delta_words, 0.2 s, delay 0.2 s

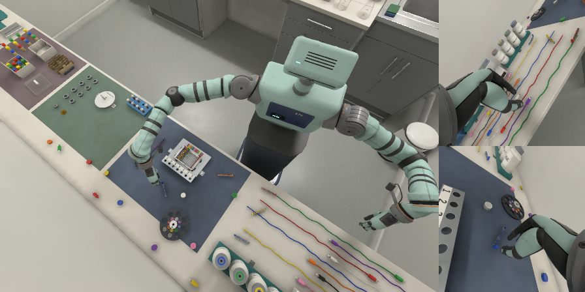R -319 944 214, 1 100 0, 26 0 -97, 8, tips 12 25 104, 13 54 105, 6 37 62. L 534 810 20, 0 100 0, 79 0 61, 8, tips 13 -24 105, 13 -54 105, 6 -36 62. Base. Camera 1012, -2 92 38, 100 2 0

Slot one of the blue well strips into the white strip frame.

R right 1 down 38 close 1t500500500i500500500m500500500 L right 0 open 1t500501500i500499500m500500500 B500500500
